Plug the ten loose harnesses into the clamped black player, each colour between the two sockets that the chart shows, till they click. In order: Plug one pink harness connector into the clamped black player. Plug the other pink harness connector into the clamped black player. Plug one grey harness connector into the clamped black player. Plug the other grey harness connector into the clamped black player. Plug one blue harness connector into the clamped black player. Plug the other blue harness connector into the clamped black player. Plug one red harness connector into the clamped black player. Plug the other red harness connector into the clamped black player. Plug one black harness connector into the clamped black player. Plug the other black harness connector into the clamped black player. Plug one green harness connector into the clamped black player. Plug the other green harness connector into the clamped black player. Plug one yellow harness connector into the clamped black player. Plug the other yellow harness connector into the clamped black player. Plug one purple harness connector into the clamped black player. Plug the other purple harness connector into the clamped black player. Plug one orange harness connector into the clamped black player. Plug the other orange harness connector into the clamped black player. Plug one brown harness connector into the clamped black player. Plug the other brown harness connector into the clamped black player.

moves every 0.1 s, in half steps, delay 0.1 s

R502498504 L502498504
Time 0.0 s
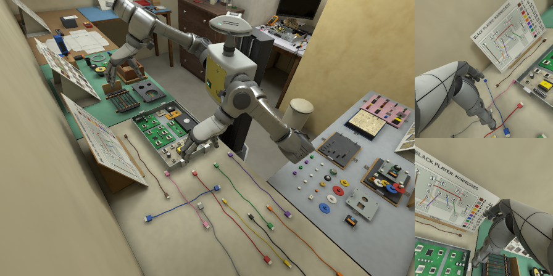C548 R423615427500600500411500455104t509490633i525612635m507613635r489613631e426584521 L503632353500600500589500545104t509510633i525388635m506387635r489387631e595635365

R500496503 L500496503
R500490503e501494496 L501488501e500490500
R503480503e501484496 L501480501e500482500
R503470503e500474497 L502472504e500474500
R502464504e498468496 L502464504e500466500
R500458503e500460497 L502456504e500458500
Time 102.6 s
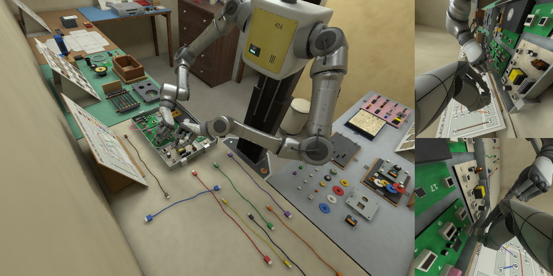C548 R452677404443568453563500423005t516535633i518564635m507548567r489547560e476635532 L478662382440570461563511423002t516464634i525442635m507451568r489454560e605627354

Rt502538481 Lt507485496i495518491
Rt502538481 Lt507486496
Rt502538481 Lt507486496
Rt502538481 Lt507485495i499518491
Rt502538481 Lt507485495
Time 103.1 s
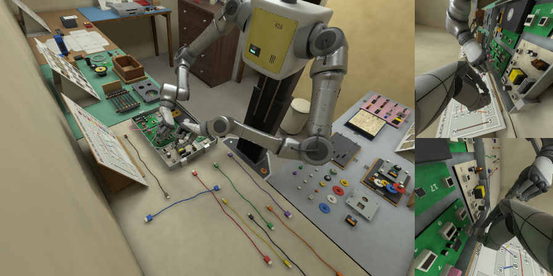C548 R452677404443568453563500423005t516535633i518564635m507548567r489547560e476635532 L478662382440570461563511423002t516464634i521441635m507451568r489454560e605627354

Rt501538481 Lt507485495i502517492
Rt501538481 Lt507486495
Rt501538481 Lt507486496
Rt501538481 Lt507487496
Rt501538481 Lt507487496
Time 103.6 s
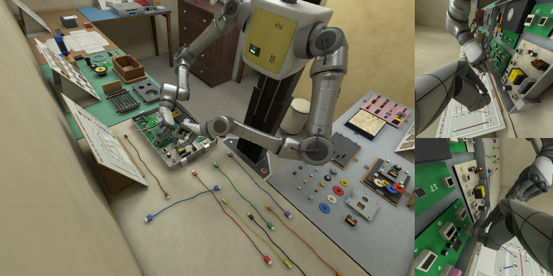C548 R452677404443568453563500423005t516535633i518564635m507548567r489547560e476635532 L478662382440570461563511423002t516463633i517440635m507451568r489454560e605627354

Rt501538481 Lt506487496
Rt501538481 Lt506487496
Rt501538481 Lt506487496
Rt501538481 Lt506487496
Rt501538481 Lt506487496
Rt501538481 Lt506487496
Rt501538481 Lt506487496
Rt501538481 Lt506487496
Rt501538481 Lt506487496i504519492
Rt501538481 Lt505487496
Rt501538481 Lt505487496i502519491
Rt501538481 Lt506487496i499519490
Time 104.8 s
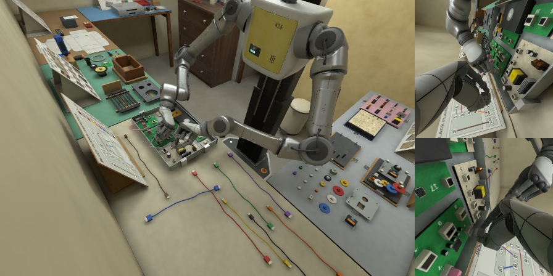C548 R452677404443568453563500423005t516535633i518564635m507548567r489547560e476635532 L478662382440570461563511423001t516463633i523441635m507451568r489454560e605627354

Rt501538481 Lt506487496i500519491
Rt501538481 Lt506487496
Rt501538481 Lt506487496
Rt501538481 Lt506487496i503518492
Rt501538481 Lt506487496
Rt501538481 Lt506487496
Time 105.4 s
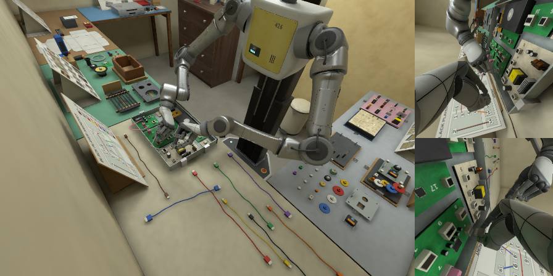C548 R452677404443568453564500423005t516535633i518564635m507548567r489547560e476635532 L478662382440570461563511423002t516463633i517440635m507451567r489454560e605627354

Rt501538481 Lt506487496
Rt501538481 Lt506487496
Rt501538481 Lt506487496
Rt501538481 Lt505487496
Rt501538481 Lt505487496
Rt501538481 Lt505487496
Rt501538481 Lt505487496
Rt501538481 Lt505487496
Rt501538481 Lt505487496
Rt501538481 Lt505487496i504519491
Rt501538481 Lt505487496
Rt501538481 Lt504487496
Rt501538481 Lt505487496i499519490
Rt501538481 Lt505487496
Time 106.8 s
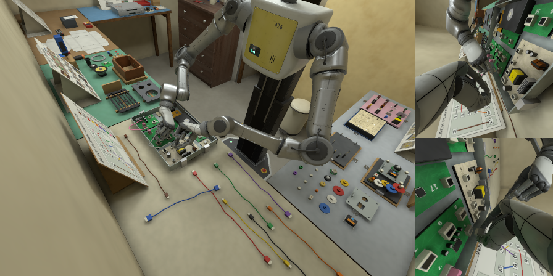C548 R452677404443568453563500423005t516535633i518564635m507548567r489547560e476635532 L478662382440570461563511423001t516463633i524441635m507451567r489454560e605627354

Rt501538481 Lt505487496
Rt501538481 Lt506486496i498519491
Rt501538481 Lt506486496
Rt501538481 Lt506486496i500518491
Rt501538481 Lt506486496i503518492
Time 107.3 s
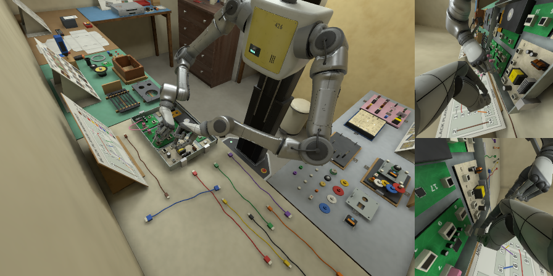C548 R452677404443568453563500423005t516535633i518564635m507548567r489547560e476635532 L478662382440570461563511423002t516464634i518440634m507451567r489454560e605627354

Rt501538481 Lt506486496i503518492
Rt501538481 Lt506486496
Rt501538481 Lt506486496
Rt501538481 Lt506486496
Rt501538481 Lt506486496
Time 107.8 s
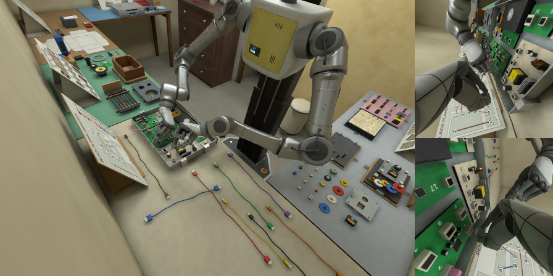C548 R452677404443568453563500423005t516535633i518564635m507548567r489547560e476635532 L478662382440570461563511423002t516464634i519440635m507451567r489454560e605627354

Rt501538481 Lt506486496
Rt501538481 Lt506486496
Rt501538481 Lt505487496
Rt501538481 Lt505487496
Rt501538481 Lt505487496
Rt501538481 Lt505487496
Rt501538481 Lt505487496
Rt501538481 Lt505487496
Rt501538481 Lt505487496
Rt501538481 Lt505487496
Rt501538481 Lt505487496
Rt501538481 Lt505487496
Rt501538481 Lt505487496
Rt501538481 Lt505487496
Rt501538481 Lt505487496
Rt501538481 Lt505487496
Rt501538481 Lt505487496
Rt501538481 Lt505487496
Rt501538481 Lt505487496
Rt501538481 Lt505487496i503519491
Rt501538481 Lt505487496
Rt501538481 Lt505487496i500519491
Rt501538481 Lt505487496i495518491
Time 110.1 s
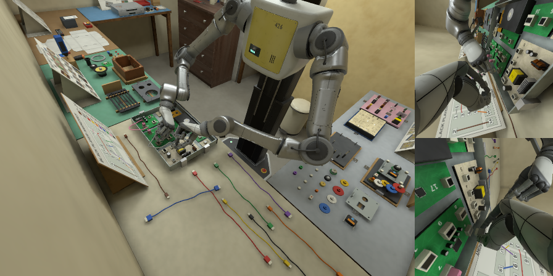C548 R452677404443568453563500423005t516535633i518564635m507548567r489547560e476635532 L478662382440570461563511423001t516463633i527442634m507451567r489454560e605627354

Rt501538481 Lt506486496i494518491
Rt501538481 Lt506486496
Rt501538481 Lt507486496
Rt501538481 Lt507485495i503517492
Rt501538481 Lt507485495
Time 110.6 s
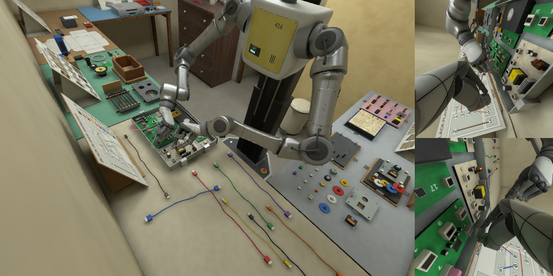C548 R452677404443568453563500423005t516535633i518564635m507548567r489547560e476635532 L478662382440570461563511423002t516464634i518441635m507451567r489454560e605627354

Rt501538481 Lt507486495
Rt501538481 Lt506487496i503518492
Rt501538481 Lt506487496
Rt501538481 Lt506487497
Rt501538481 Lt506487497
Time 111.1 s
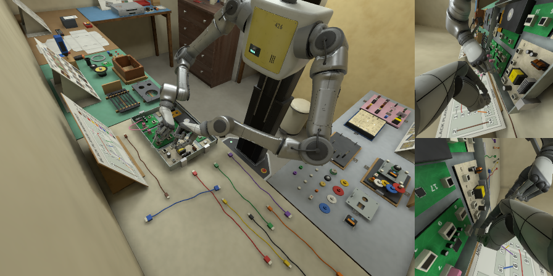C548 R452677404443568453563500423005t516535633i518564635m507548567r489547560e476635532 L478662382440570461563511423002t516463633i517440635m507451568r489454560e605627354

Rt501538481 Lt506487496
Rt501538481 Lt506487496
Rt501538481 Lt506487496
Rt501538481 Lt506487496
Rt501538481 Lt506487496
Rt501538481 Lt505487496
Rt501538481 Lt505487496
Rt501538481 Lt505487496
Rt501538481 Lt505487496
Rt501538481 Lt505487496i504519491
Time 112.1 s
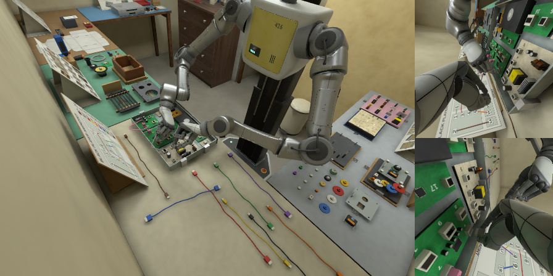C548 R452677404443568453563500423005t516535633i518564635m507548567r489547560e476635532 L478662382440570461563511423002t516463634i517440635m507451568r489454560e605627354

Rt501538481 Lt505487496
Rt501538481 Lt505487496
Rt501538481 Lt505487496i498520491
Rt501538481 Lt505487496
Rt501538481 Lt506487496
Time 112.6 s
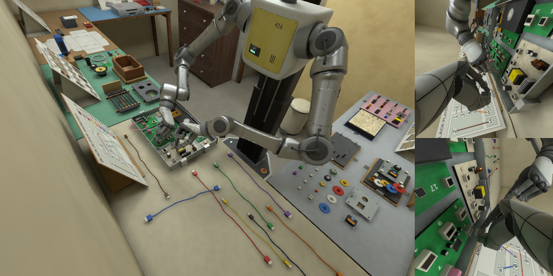C548 R452677404443568453563500423005t516535633i518564635m507548567r489547560e476635532 L478662382440570461563511423001t516463634i525441635m507451568r489454560e605627354

Rt501538481 Lt506486495i496519490
Rt500538481 Lt506486495
Rt500538481 Lt507486495
Rt500538481 Lt507486496
Rt500538481 Lt507486496
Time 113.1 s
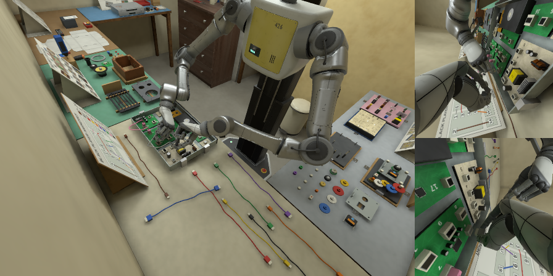C548 R452677404443568453563500423005t516535633i518564635m507548567r489547560e476635532 L478662382440570461563511423001t516463633i526442635m507451568r489454560e605627354

Rt500538481 Lt507486496
Rt500538481 Lt508486496i496518491
Rt500538481 Lt508485496
Rt500538481 Lt508485496
Rt500538481 Lt508486496
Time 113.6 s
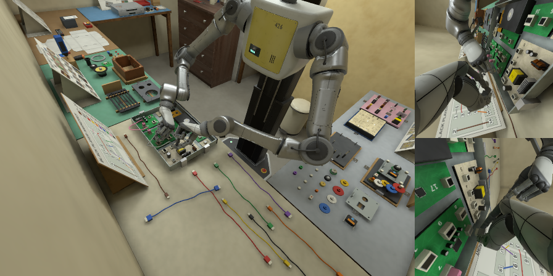C548 R452677404443568453563500423005t516535633i518564635m507548567r489547560e476635532 L478662382440570461563511423000t516463633i528442635m507451568r489454560e605627354

Rt500538481 Lt508486496
Rt500538481 Lt508487495
Rt500538481 Lt508486495
Rt500538481 Lt508487495
R503494500t500538481 L503496500t508487496
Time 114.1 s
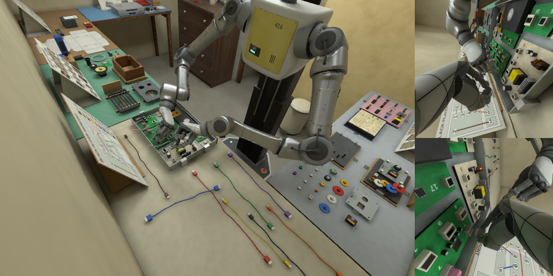C548 R452677404443568453563500423005t516535633i518564635m507548567r489547560e476635532 L478662382440570461563512423000t517461633i528442635m507451568r489454560e605627354

R504478501t500538481e496496496 L504484498t508488496i493518490
R506462500501500499500t500538481e490490496 L505472494t508488496
R508454497t500538481 L509468490500502500500t501486495i495514493
R513448495503498497500t500538481 L513472482499502499500t501486496i501517493
R518444492504498496500t500538481 L519480474499504499500t500486496
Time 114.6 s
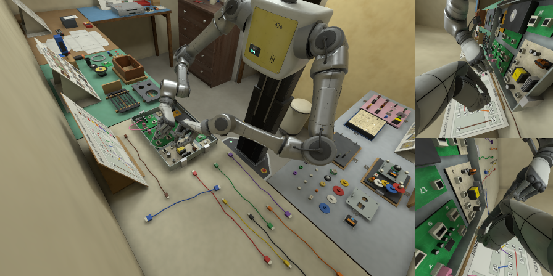C548 R453670404444569454564500423005t516535633i518564635m507548567r489547560e475633532 L479657381440570461563511423001t517462633i519439635m507451568r489454560e606624351

R522442488505498494500t500538481 L525492466499506499500t499487495
R529442483507498493500t500538481 L529506459499506499500t499487495i501518492
R536440479507498493500t500538481 L531516455497506500500t498487496
R543436474508498491500t500538481 L531520455496508499500t498488496i502519492
R545430471508498491500t500538481 L529518456497508497500t497487496
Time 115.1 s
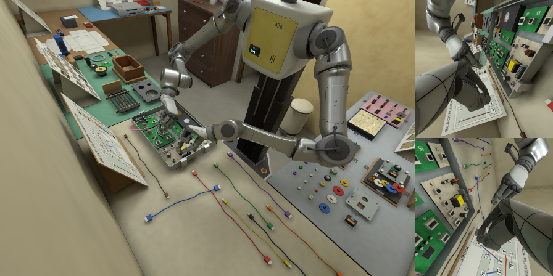C548 R459656400448574456565500424005t516535633i518564635m507548567r489547560e468627526 L485657371439570463559509420000t517461633i518439635m507451568r489454560e613615345

R549424467508498491500t500538481 L525510461497508497500t497487495
R551418462508496491500t500538481 L523504466497508497500t496487495
R553418459508496491500t500538481e481466420 L519498471496508499500t496487495
R557420455508498491500t500538481 L514498475497508497500t495487495
R560428452507498490500t500538481 L510500480497508497500t494487495
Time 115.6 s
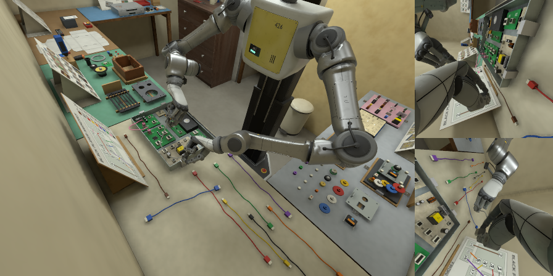C548 R472636391455580461567501426005t516535633i518564635m507548567r489547560e462619509 L491660361437569465553506416000t517462633i519439635m507451568r489454560e617604339

R561434451507498490500t500538481 L508500483499508499500t494485495i502520491
R561442451508498491500t500538481 L505498488499508499500t493487495i501518492
R559448451507498493500t500538481 L504496490497508497500t493487495
R557454452507498493500t500538481 L503498494496506499500t492487495i503518492
R553460457504498493500t500538481 L501498496499506499500t493487495
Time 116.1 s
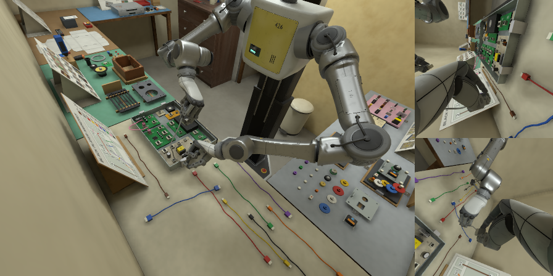C548 R489620377463586466568501427005t516535633i518564635m507548567r489547560e462610486 L493660356435569468547503412001t517462633i517439635m507451567r489454560e616593335

R548464460504498493500t500538481 L500498497499506499500t493486495
R542468466503498494500t500538481 L500496497497504497500t493484495i504520491
R537472471504498496500t500538481 L500498500497504497500t493486495i503518492
R530476476503498497500t500538481 L500498500t492487496i497514494
R522482482t500538481 L499498501500502500500t500488497i493509496
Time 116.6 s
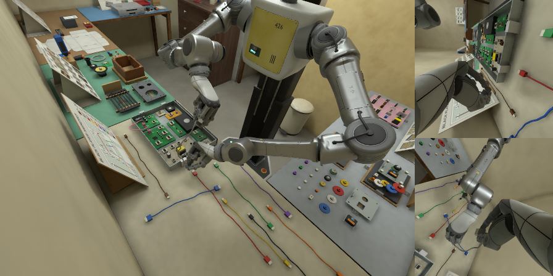C548 R501612367468590470569501428005t516535633i518564635m507548567r489547560e466602470 L493660355435570470543500410000t517458632i527446633m507451567r489454560e613588333

R517486491500500497500t500538481 L500498503500502500500t501485495i499512494
R508492497t500538481 Lt499506502i498492503m500502513r500503511
Rt500538481 Lt499503502i499496503
Rt500538481 Lt500501502
R502498504t500538481 Lt500497501i500503501
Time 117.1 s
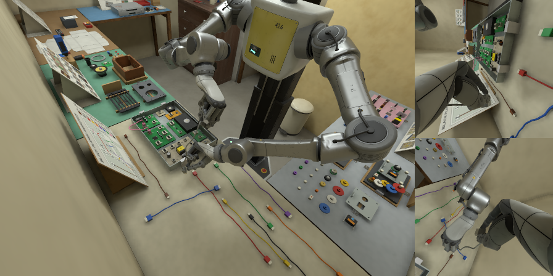C548 R505609363470591471570500428005t516535633i518564635m507548567r489547560e468600465 L493660354435570470542500409000t517461634i518441636m507453579r489457570e612586332

Rt500538481 Lt501496500r500500501
Rt500538481 Lt501495500
Rt500538481 Lt501490497i502510497m500500499r500500499
Rt500538481 Lt503475489i505526488m500500497r500500497
Rt500538481 Lt505463479i508539476m500500496r500500497
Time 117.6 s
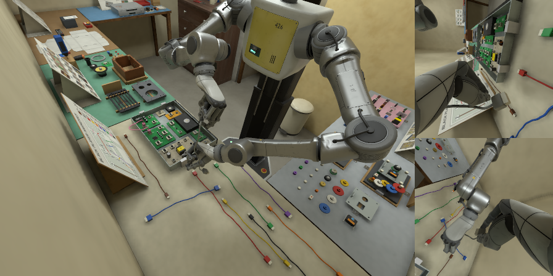C548 R505609363470591471570500428005t516535633i518564635m507548567r489547560e468600465 L493660354435570470542500409000t517456635i518444636m507453580r489457571e612586332

Rt500538481 Lt505461477i508541474r500500497
Rt500538481 Lt505462478m500500497r500500497
Rt500538481 Lt505462478i508539475m500500497r500500497
Rt500538481 Lt507467481i507536478m500500497r500499497
Rt500538481 Lt505475487i505528485m500500497r500499497
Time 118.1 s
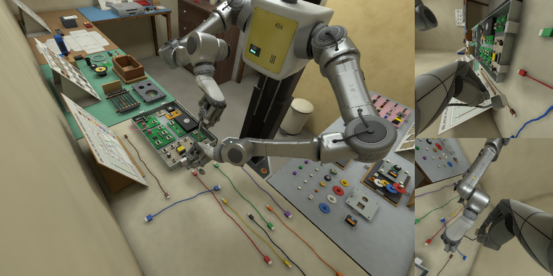C548 R505609363470591471570500428005t516535633i518564635m507548567r489547560e468600465 L493660354435570470542500409000t518454634i518445635m507453575r489457566e612586332

Rt500538481 Lt504483492i504520491m500500497r500499497
Rt500538481 Lt502491496i502510496m500500497r500499497
Rt500538481 Lt500500499i501501500m500500497r500499497
Rt500538481 Lt500500499i501500500m500499497r500499498
Rt500538481 Lm500499500r500499501
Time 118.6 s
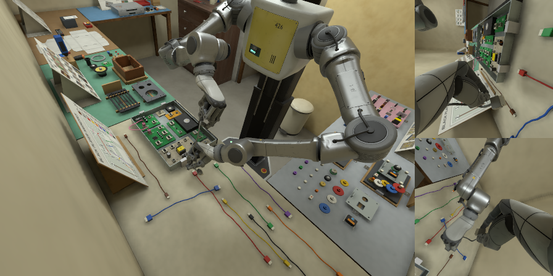C548 R505609363470591471570500428005t516535633i518564635m507548567r489547560e468600465 L493660354435570470542500409000t517457633i519445636m507453570r489455561e612586332

Rt500538481 Lm500500502r500500503
Rt500538481 Lm500501504r500501503
Rt500538481 Lr500501503
Rt500538481 Lm500500502
Rt500538481
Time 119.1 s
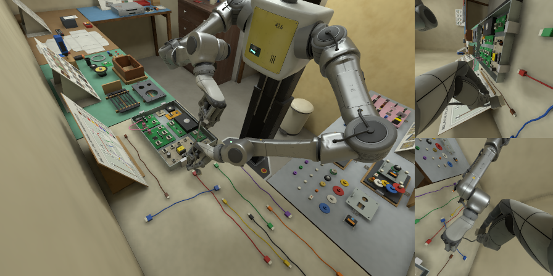C548 R505609363470591471570500428005t516535633i518564635m507548567r489547560e468600465 L493660354435570470542500409000t517459633i519446635m507453572r489455564e612586332

Rt500538481 Lm500500501
Rt500538481
Rt500538481
Rt500538481
Rt500538481
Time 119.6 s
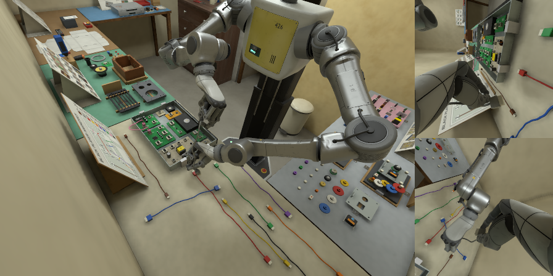C548 R505609363470591471570500428005t516535633i518564635m507548567r489547560e468600465 L493660354435570470542500409000t517459633i519446635m507453573r489455565e612586332

Rt500538481
Rt500538481 Lt504481492i503517492r500500501
Rt500538481 Lt507467484i506531482m500500499r500500499
Rt500538481 Lt508461479i509536476m500499497r500499498
Rt500538481 Lm500500497r500499497
Rt500538481 Lt508464479m500500497r500499497
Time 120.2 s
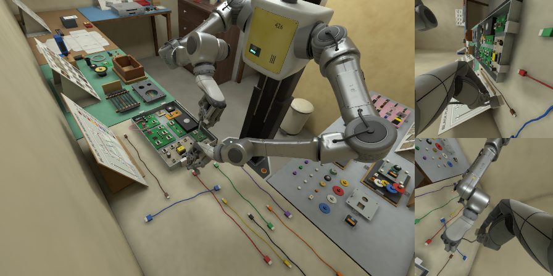C548 R505609363470591471570500428005t516535633i518564635m507548567r489547560e468600465 L493660354435570470542500409000t518456633i518447635m507452572r489455564e612586332

Rt500538481 Lt506472485i507529483m500500497r500499497
Rt500538481 Lt504480490i505521489m500500497
Rt500538481 Lt502489494i503513494m500499497r500499498
Rt500538481 Lt501498498i502504499m500499497r500499498
Rt500538481 Lt500502500i501499501
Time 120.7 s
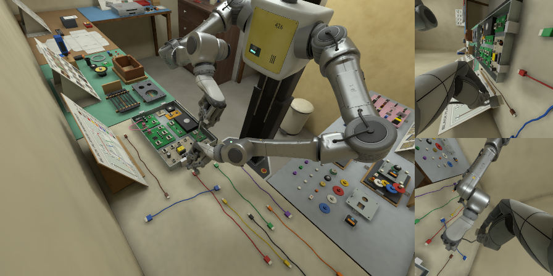C548 R505609363470591471570500428005t516535633i518564635m507548567r489547560e468600465 L493660354435570470542500409000t518456632i520445635m507452567r489453559e612586332

Rt500538481 Lt500502500i499499500m500500503r500501502
Rt500538481 Lm500501505r500502504
Rt500538481 Lt499506501i499499500m500502514r500504512
Rt500538481 Li499499500
Rt500538481 Lt499503501i499499500m500500508
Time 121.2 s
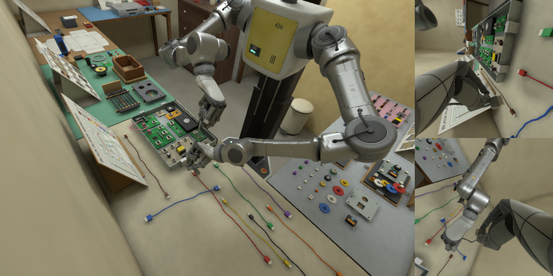C548 R505609363470591471570500428005t516535633i518564635m507548567r489547560e468600465 L493660354435570470542500409000t517461632i519447635m507453572r489456564e612586332

Rt500538481 Li500499500
Rt500538481 Lt500500501
Rt500538481 Lt500499501i499498501
Rt500538481 Lt500498501i499498501
Rt500538481 Lt501496500
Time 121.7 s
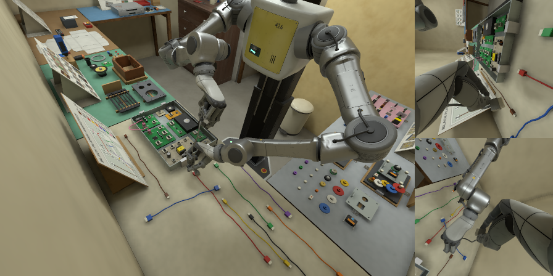C548 R505609363470591471570500428005t516535633i518564635m507548567r489547560e468600465 L492660354435570470542500409000t516464634i519449634m507453580r489457571e612586332

Rt500538481 Lt501495500
Rt500538481 Lt501495500
Rt500538481 Lt501494500i500501500
Rt500538481 Lt501493500i499497501
Rt500538481 Lt501493498i501503499m500500499r500500499
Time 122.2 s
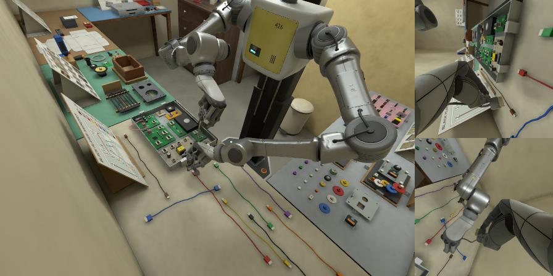C548 R505609363470591471570500428005t516535633i518564635m507548567r489547560e468600465 L493660354435570470542500409000t517460635i518447635m507453580r489457571e612586332

Rt500538481 Lt501495498i501504499m500500497r500499497
Rt500538481 Lt500498498m500500497
Rt500538481 L506498511t500500499i499500500r500500499
Rt500538481 L512496519t499508500i499489502m500500501r500501501
Rt500538481 L521494527t498515500i498479501m500500503r500501503
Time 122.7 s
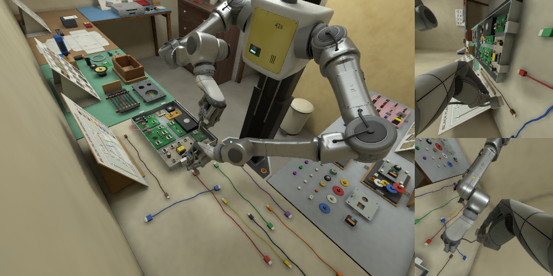C548 R505609363470591471570500428005t516535633i518564635m507548567r489547560e468600465 L493660355435570470542500409000t517459634i518446635m507453577r489456568e613586333

Rt500538481 L528492534t497515500i498479500
Rt499538481 L537490531
Rt499538481 L542486519i499494499
Rt499538481 L544484497
Rt499538481 L547482472500500497500
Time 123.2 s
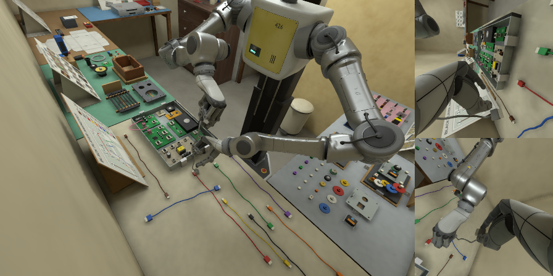C548 R505609363470591471570500428005t516535633i518564635m507548567r489547560e468600465 L501658361435570470542500409021t514475634i516423636m507453580r489457571e622590334

Rt499538481 L542480449501500496500
Rt499538481 L531478431
Rt499538481 L519482428501500496500
Rt499538481 L510486439
Rt499539481 L503490462
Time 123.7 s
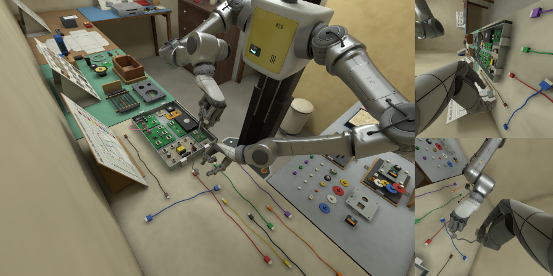C548 R505609363469591471570500428005t516535633i518564635m507548567r489547560e468600465 L510653347436571471542500409021t514475634i516423636m507453580r489457571e626571331

Rt499539481 L502494486
Rt499538481
Rt499538481
Rt499538481
Rt499538481
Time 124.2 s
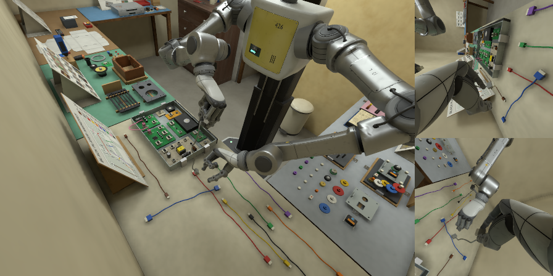C548 R505609363470591471570500428005t516535633i518564635m507548567r489547560e468600465 L511652342437572471542500409021t514475634i516423636m507453580r489457571e623564330

Rt499538481 L499500504
Rt499538481 L497500506
Rt499538481 L499498507
Rt499538481 L500498506
Rt499538481
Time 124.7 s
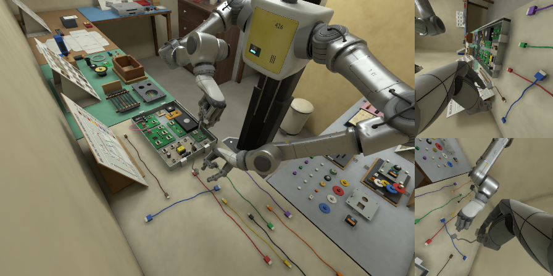C548 R505609363470591471570500428005t516535633i518564635m507548567r489547560e468600465 L511653342437572471542500409021t514475634i516423636m507453580r489457571e623565330

Rt499538481
Rt499538481
Rt499538481
Rt499538481
Rt499538481
Rt499538481
Rt499539481
Rt499539481
Rt499538481
Rt499538481
Rt499538481
Rt499538481
Rt499538481
Rt499538481
Rt499539481
Rt499539481
Rt499538481
Rt499538481
Rt499538481
Rt499538481
Rt499538481
Rt499539481
Rt499539481
Rt499538481
Rt499538481
Rt499538481
Rt499538481
Rt499539481
Rt499539481
Rt499538481
Rt499538481
Rt499538481
Rt499539481
Rt499539481
Rt499538481
Rt499538481
Rt499538481
Rt499539481
Rt499539481
Rt499538481
Rt499538481
Rt499538481
Rt499539481
Rt499539481
Rt499538481
Rt499538481
Rt499538481
Rt499539481
Rt499539481
Rt499538481
Rt499538481
Rt499539481
Rt499539481
Rt499538481
Rt499538481
Rt499539481
Rt499539481
Rt499539481
Rt499538481
Rt499538481
Rt499539481
Rt499539481
Rt499539481
Rt499538481
Rt499538481
Rt499539481
Rt499539481
Rt499539481
Rt499538481
Rt499538481
Rt499539481
Rt499539481
Rt499539481
Rt499538481
Rt499538481
Rt499539481
Rt498539481
Rt498539481
Rt498539481
Rt498539481
Rt498539481
Rt498539481
Rt498539481
Rt498539481
Rt498539481
Rt498539481
Rt498539481
Rt498539481
Rt498539481
Rt498539481
Rt498539481
Rt498539481
Rt498539481
Rt498539481
Rt498539481
Rt498539481
Rt498539481
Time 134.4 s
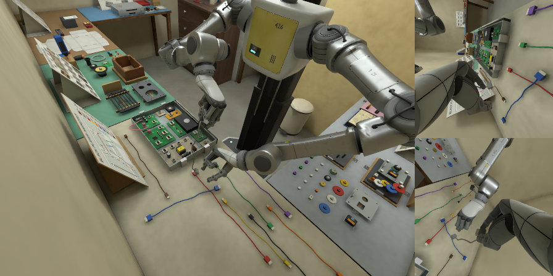C548 R505609363470591471570500428005t516535633i518564635m507548567r489547560e468600465 L511653342437572471542500409021t514475634i516423636m507453580r489457571e623565330

Rt498539481
Rt498539481
Rt498539481
Rt498539481
Rt498539481
Rt498539481
Rt498539481
Rt498539481
Rt498539481
Rt498539481
Rt498539481
Rt498539481
Rt498539481
Rt498539481
Rt498539481
Rt498539481
Rt498539481
Rt498539481
Rt498539481
Rt498539481
Rt498539481
Rt498539481
Rt498539481
Rt498539481
Rt498539481
Rt498539481
Rt498539481
Rt498539481
Rt498539481
Rt498539481
Rt498539481
Rt498539481
Rt498539481
Rt498539481
Rt498539481
Rt498539481
